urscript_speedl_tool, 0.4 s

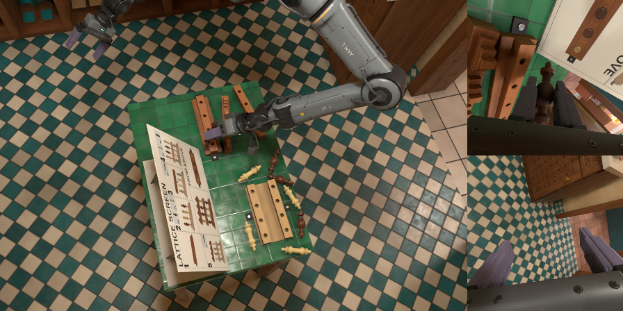R -409 1235 883, -60 64 -48, -66 -73 -15, 94. L 34 1266 597, -73 69 1, -63 -66 -40, 26. Base. Camera 2156, 8 92 38, 100 -8 0

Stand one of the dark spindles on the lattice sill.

speedl(in_tool([0.000, 0.000, 0.000, 0.00, 0.00, 0.00]), a=5) # right
rq_move(0) # right
speedl(in_tool([-0.248, -0.047, 0.034, 0.71, -0.56, -1.00]), a=5) # left
rq_move(255) # left
set_base([0.000, 0.000, 0.000])
